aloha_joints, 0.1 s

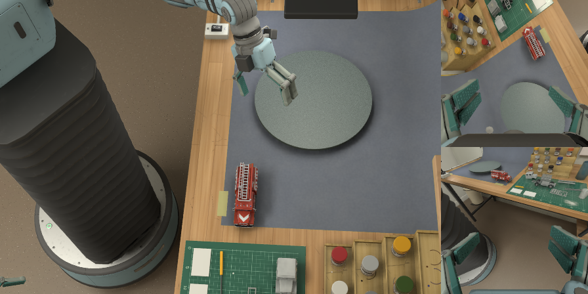R joints 17 39 62 91 -85 91, 418 -310 904, 28 76 -59, 92 -38 -5, 120. L joints 23 47 100 54 -92 -67, 469 386 1019, 46 -13 -88, -87 -27 -42, 120. Torso joints 423. Camera 1015 -141 2210, -39 27 -88, 69 72 -9
[0.410, 0.813, 1.742, 0.940, -1.599, -1.166, 1.00, 0.304, 0.686, 1.074, 1.593, -1.484, 1.589, 1.00, 0.423]

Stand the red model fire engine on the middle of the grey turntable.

[0.504, 0.606, 1.621, 0.827, -1.691, -0.961, 1.00, 0.305, 0.686, 1.071, 1.594, -1.485, 1.586, 1.00, 0.423]
